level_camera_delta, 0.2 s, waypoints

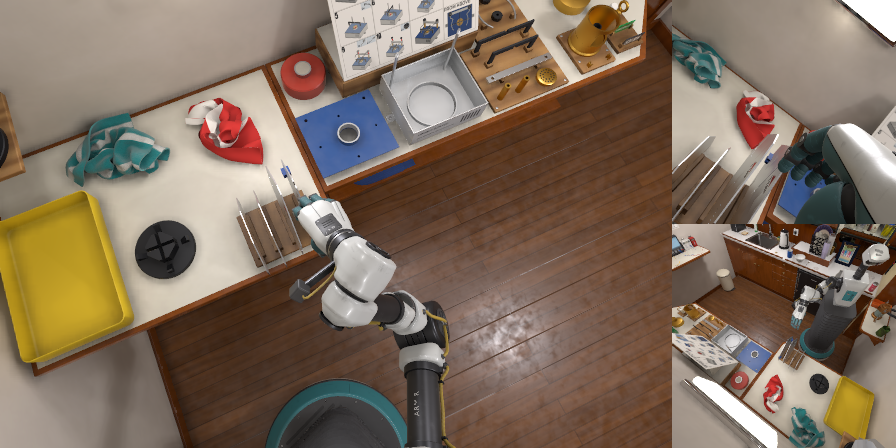R -46 819 220, -15 98 10, -48 -16 86, 63, tips 15 8 124, 21 85 125, 4 86 125, -12 86 122, -27 91 109. Base. Camera 1133, 0 96 28, 100 0 0

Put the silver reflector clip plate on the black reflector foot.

R494509522504526513479t500511500i500488500m500488500r500488500l500487501 B500500500
